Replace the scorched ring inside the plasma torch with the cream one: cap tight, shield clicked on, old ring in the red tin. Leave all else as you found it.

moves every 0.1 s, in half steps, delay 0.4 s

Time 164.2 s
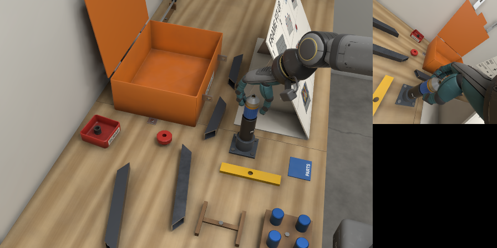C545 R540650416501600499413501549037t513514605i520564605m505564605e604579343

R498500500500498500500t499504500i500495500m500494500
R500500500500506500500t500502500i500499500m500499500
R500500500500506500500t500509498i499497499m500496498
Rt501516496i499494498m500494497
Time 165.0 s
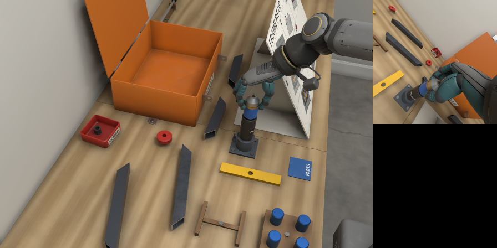C545 R540650416500600499401500516025t513520605i520558605m505558605e602580349

R498500500500516500500
R500500500500536500500
R500500500500562498500
R500500500500580498500
R502500500500592498500
R502500498500592500500
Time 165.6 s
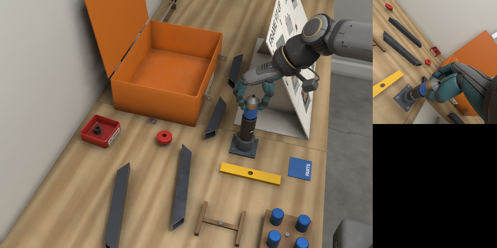C545 R540650416500600499403500525024t513521605i521557606m506557606e603579347

R500500498500590500500
R500500498500588500500
R500502498502594500500
R500500500502600500500
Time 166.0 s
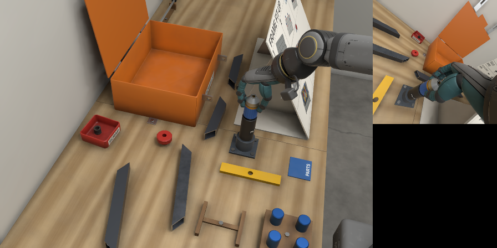C545 R540650416500600499430501571024t513521604i521557606m506558606e605578340

R500500500502610498500
R500500500500616498500
R500500500502620498500e442524572
R500500498502622498500
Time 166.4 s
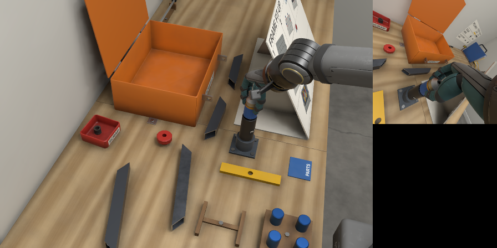C545 R540650416499600499481501598024t513521604i521557606m506558606e603578340

R500500498500622500500
R500500498500622500500
R500500498500622500500
R500500498500618498500t503517495i497490497m499489496
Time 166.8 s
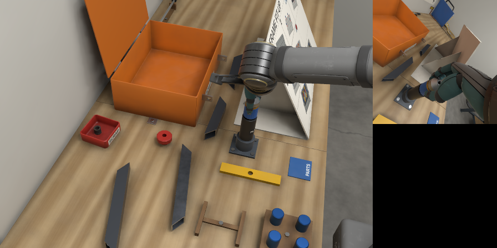C545 R540650416499600500552500585024t513521604i521557606m506558606e593582352

R500500498498602498500
R500500498498578498500t502513497i498492498m499492497
R500500498500544500500t499505499i500497499m500498499
R500500498500512500500t498500500i501500500m501501500
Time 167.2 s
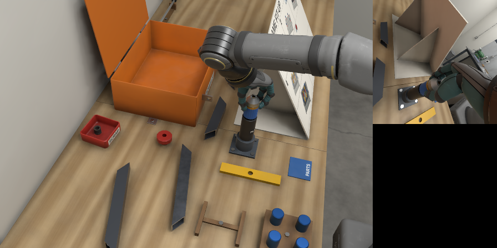C545 R540650416499600501597501524024t514521605i521557606m506558606e580592364

R500500498500478500500t498499500i501501500m501502500
R500500500500452500500t499499500i500502500m500503500e523472483
R500498500500420500500t499498500i500503500m500503500
R500498502500396500500t499495500i500506500m500506500
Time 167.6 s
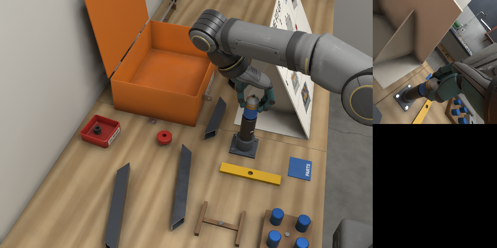C545 R540650415500600500599500489026t515519605i521558606m505558606e576598369

R502498500500382500500i499506500
R502498500500378500500i499503500
R502498500500378500500
R500498500500378500500
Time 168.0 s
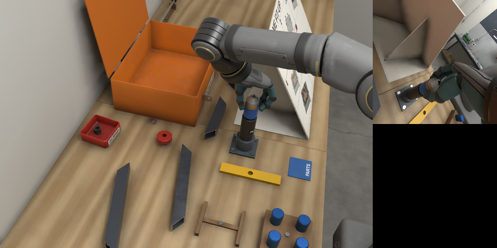C545 R540650416500600500595500532032t514517605i521562606m506561606e582591363

R500500500500378502500
R500500502500380502500t499500500
R500500502500388502500
R498500502500396500500
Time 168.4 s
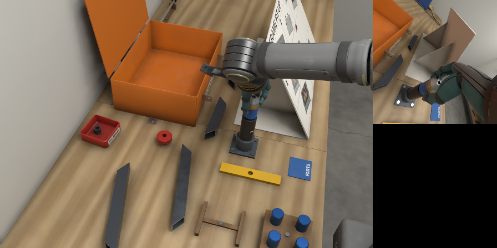C545 R540650415500600500544500590038t513514605i520565606m506565606e595581351

R498498502500404500500
R498498504500410500500
R498498504502414502500
R498500504500410502500
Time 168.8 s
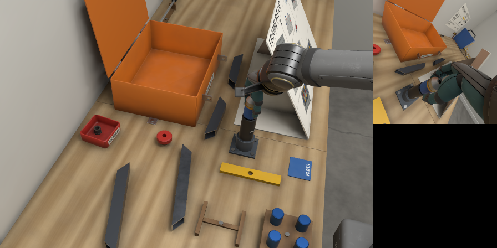C545 R540650415500600499474501597038t513514605i520565606m506565606e604578340

R498498502500404502500
R496496502500402502500t500505500i500495500m500495500
R494498502502412502500t500506500i500494500m500494500
R496500502502430502500t500506500i500494500m500494500
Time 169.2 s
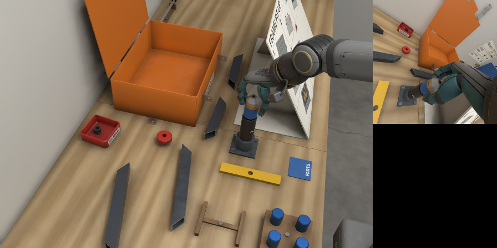C545 R540650415501600499427501568038t512514605i520565606m506565606e605578341

Rt500506500i500493500m500494500
R500500500500488500500t500503500i500493500m500494500
R500500500500504500500t500503499i500497499m500498499
R500500500500512500500t500510497i499495498m499496498
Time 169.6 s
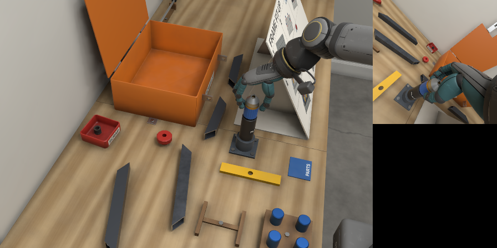C545 R540650416500600500402500519029t513518605i520560606m506560606e602580349

R500500500500530500500t501517495i498493497m499493496
R500500500500550500500t501519494i498491497m499491496
R500500500500572500500t502518495
R500500500500586498500i499490498
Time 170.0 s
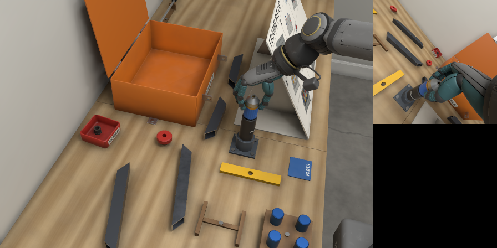C545 R540650416500600500401500516026t513519605i521558606m506558606e602580349

R500500500500590498500m500491497
R500498500500588500500
R500500500500586502500
R500500498500590500500
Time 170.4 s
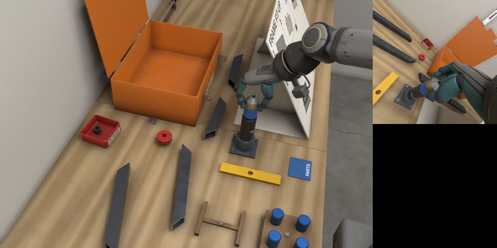C545 R540650416500600499416501554024t513521604i520558605m505558605e604578343

R500500498500594500500
R500500500502602498500
R500498500502610498500
R500498500502616498500e452518562
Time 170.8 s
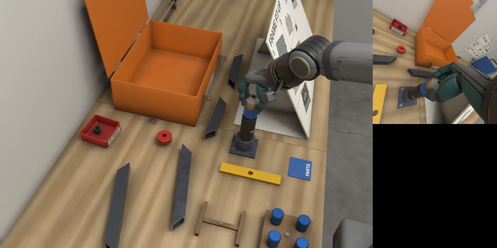C545 R540650416499600499457501590024t512521604i521558606m505558605e605578339

R500500500502618498500
R502500500500618500500
R500500498500616500500
R500500498500616500500
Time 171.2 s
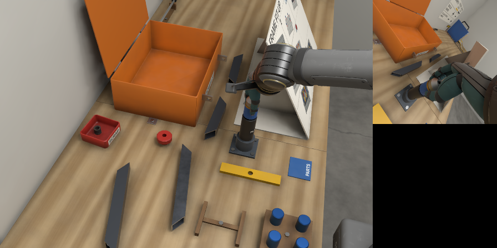C545 R540650416499600500522501597024t512521604i521558606m505558605e598580346

R500500498500614498500
R500500498498602498500
R500498498498582498500t502516496m500492497
R500498498500552500500t501507499i499496499m500496499
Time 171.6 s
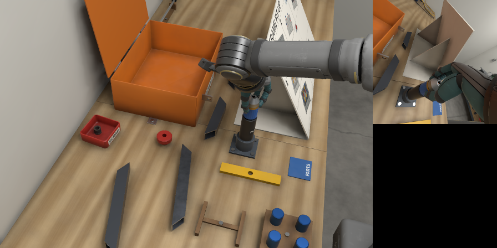C545 R540650416499600501583501556024t513521604i521557606m505558605e586587359

R500498498500522500500t499500500i500501500m500501500
R500498498500502500500t500499500
Rt500499500i500502500m500502500
Rt500498500i500502500m500502500
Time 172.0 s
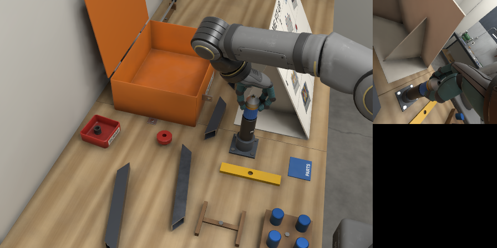C545 R540650416500600500600500505024t513521605i521558606m505558605e578595367

Rt500497500i500504500m500504500
R500500500t500495500i499506500m500505500
Rt500496500i499504500
Rm500502500
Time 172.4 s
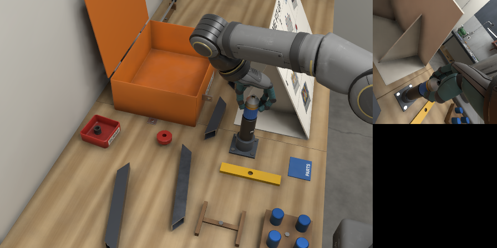C545 R540650415500600500600500504029t513518605i521560606m505560605e577596367

hold
R500500500500484500500
R500500500500462500500e522478487
R500498500500430500500
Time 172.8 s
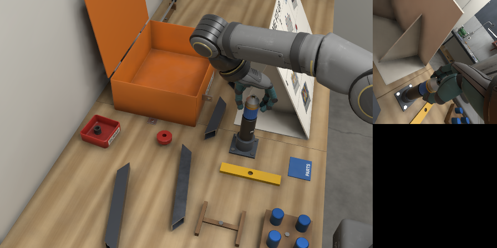C545 R540650415500600500600500504038t513514605i520565606m505564605e577596367

R502498502500400500500
R502498502500382500500
R502498500500374500500
R500498500500374500500
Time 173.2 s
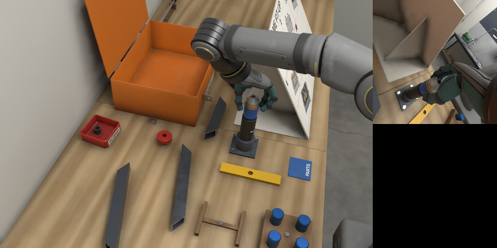C545 R540650415500600500597500525038t513514605i520565606m505565605e581592364

R500500500500374500500
R500500500500374500500
R500500500500376502500
R498500502500386502500
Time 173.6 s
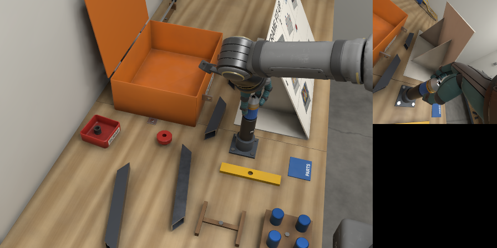C545 R540650416500600500551500586038t513514605i520565606m505565605e593582352

R498498504500400502500
R498498504500410502500
R498496504502418502500
R498498504502424502500
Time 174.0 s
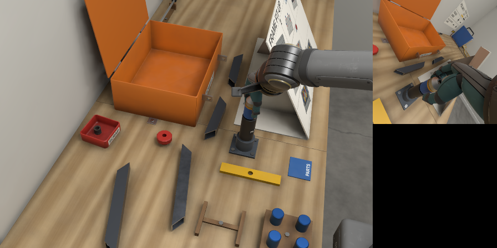C545 R540650415500600499476501597038t513514605i520565606m505565605e603578340

R496498504502442500500
R496498502500468500500
R498500500500488500500
Rt500502500i500497500m500499500
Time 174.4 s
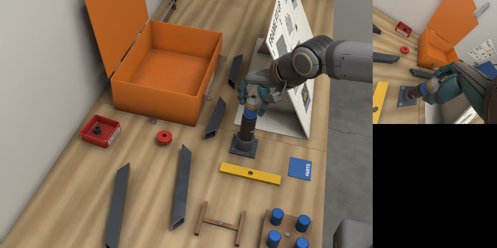C545 R540650416500600500430500571038t513514605i520565606m505565605e605578340

Rt500506500i500493500m500495500
hold
Rt500506500i500493500m500495500
Rt500505500i500492500m500495500
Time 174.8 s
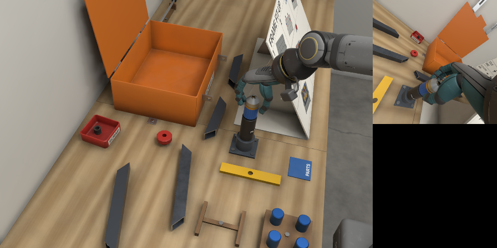C545 R540650416500600500420500561038t513514605i520565606m505564605e605578341

Rt500500499i500498499m500495500
Rt500502499i499496498m500499499
Rt501515496i498490497m500495497
Rt502526492i498485496m500490496
R500498500t503532488i498482495m500486495
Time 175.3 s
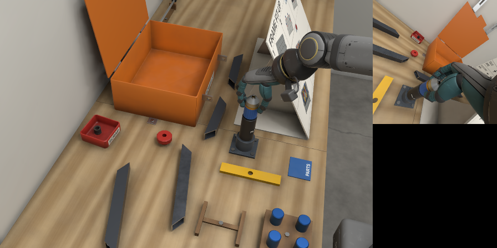C545 R540650416500600500420500561026t513519605i521558607m505559606e605578341

Ri497482494
Rt503526491i497484495m499488496
Rt503521493i497486496m499491497
hold
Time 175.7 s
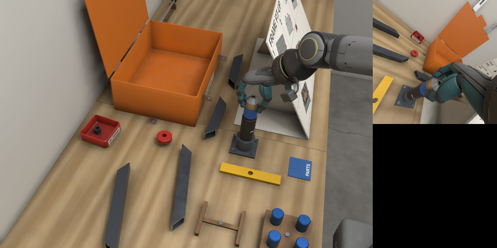C545 R540650416500600500420500561023t513521604i521557606m505557605e605578341

hold
R500500500500516500500t503522493
R500500500500532500500
R500500500500542500500
R500500500500542500500t503523492m500490496
R500500500500542500500t503522493
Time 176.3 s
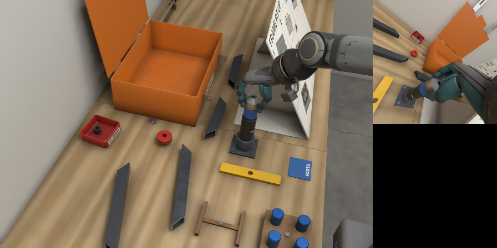C545 R540650416500600500421500561023t512521604i520557606m505557605e605578341

R500500500498544500500t504523492
R500500500498546500500t504526491i498484495m500489496
R500500500500546500500t504529489i497482494m500487495
R500500500500544500500t504530488
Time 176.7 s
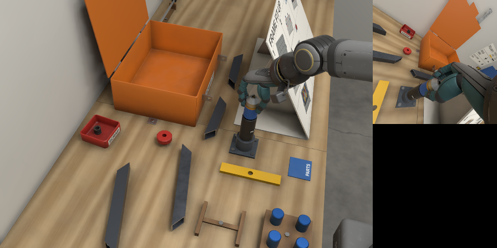C545 R540650416500600500438500579023t512521604i520557606m505557605e605578339

R500500500500544500500t505527490i497483494m499488495
R500500500500544500500t506530488i497481494m499486494
R502500500500544500500i497482494
R502498500500546500500
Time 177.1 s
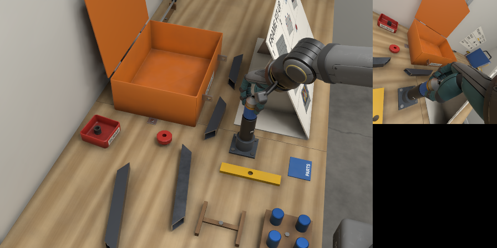C545 R540650416499600500463500593023t512522604i521557606m505557605e604578339

R502498500500544500500t508530488
R502500500500536500500
R504500500500526500500
R500498500500498500500
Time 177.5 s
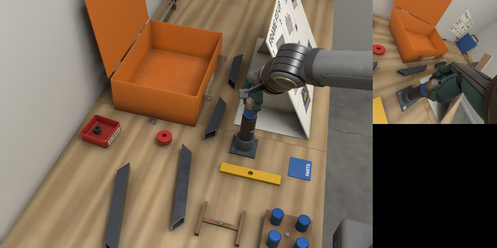C545 R540650416499600500489500599023t510522604i521556606m505558605e602578342

Rt511530488
R502498500
hold
hold
